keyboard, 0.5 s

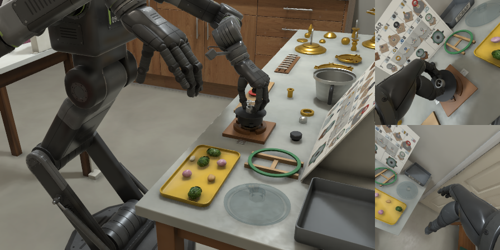R -43 265 693, 0 100 0, 90 0 -44, 96, tips 15 -12 123, 21 106 124, 4 106 125, -13 107 122, -28 104 102. L 177 502 1089, 0 100 2, -76 -1 65, 20, tips 15 -26 124, 25 -60 125, 7 -60 125, -10 -43 56, -22 -41 51. Base. Camera 584, -1 46 89, 100 3 0

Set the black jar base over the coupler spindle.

L> d1 f6 s1 i2 e7 j5 x15 thumb 2 0 0 middle 0 1 -1
